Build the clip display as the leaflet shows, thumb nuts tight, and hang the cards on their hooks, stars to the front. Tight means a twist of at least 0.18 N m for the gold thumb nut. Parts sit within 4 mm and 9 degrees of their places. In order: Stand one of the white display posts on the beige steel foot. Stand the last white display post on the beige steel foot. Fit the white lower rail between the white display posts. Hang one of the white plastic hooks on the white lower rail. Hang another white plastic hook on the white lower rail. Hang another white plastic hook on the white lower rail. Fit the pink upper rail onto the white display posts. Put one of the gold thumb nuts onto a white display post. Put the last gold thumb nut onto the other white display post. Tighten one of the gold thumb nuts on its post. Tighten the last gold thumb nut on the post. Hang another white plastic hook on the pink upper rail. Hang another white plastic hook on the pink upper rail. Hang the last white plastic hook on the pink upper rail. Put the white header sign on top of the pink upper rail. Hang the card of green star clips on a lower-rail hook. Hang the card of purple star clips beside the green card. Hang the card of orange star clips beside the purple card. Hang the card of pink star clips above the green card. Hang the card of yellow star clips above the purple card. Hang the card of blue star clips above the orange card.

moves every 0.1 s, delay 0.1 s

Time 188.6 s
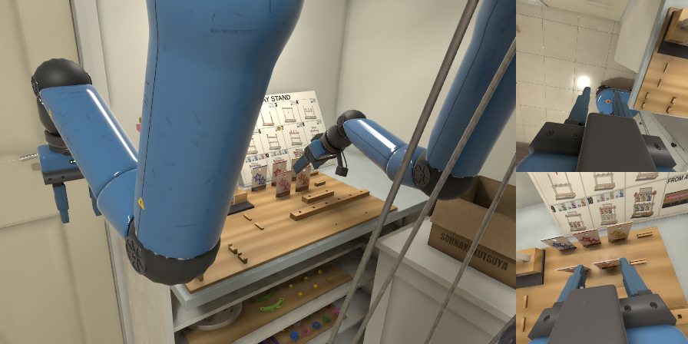C522 R540598506460572557582501557064e584557395 L424580392492599508582502557042e480555335

R503500502
hold
hold
R499504502
R497510505
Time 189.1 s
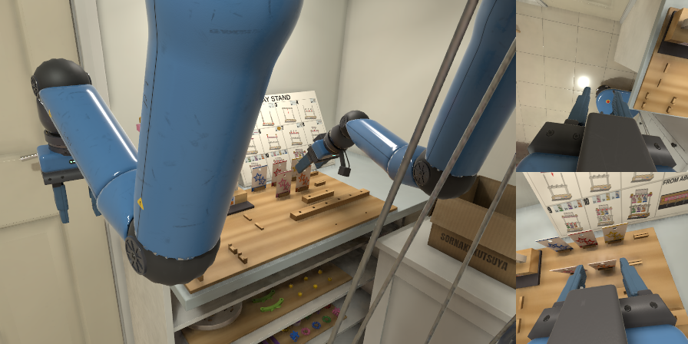C522 R541599507460572557582500557064e584557396 L424580392492599508582502557042e480555335

R495515507
R495517508501500500460
R496514507501500500460
R497509504500500500460
R499504502500500500460
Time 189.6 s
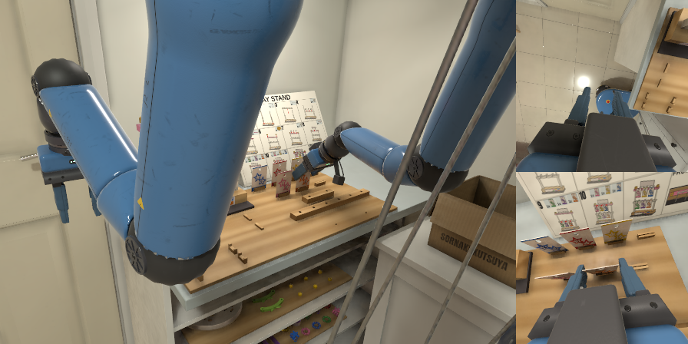C522 R539606511460571558582500557056e583556399 L424580392492599508582502557042e480555335

R500503500500500500490
R500503500500500500490
R500503500500500500490
hold
hold
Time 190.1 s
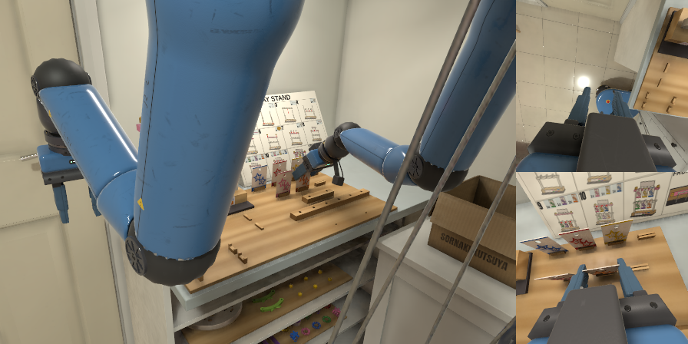C522 R539606511460571558582500557055e582556400 L424580391492599509582502557042e480555335

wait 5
R499496500
R500488499
R503480492
R504478482
R497482470499500500500
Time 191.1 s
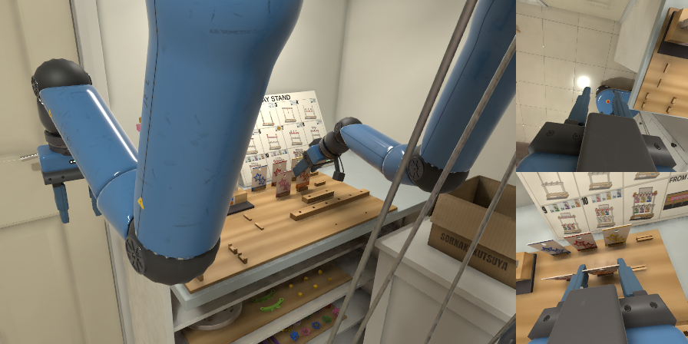C522 R539602510460571558582500557055e583556398 L424580392492599508582502557042e480555335

R487487464
R474490465
R464491470499500499500
R459490473
R459489474
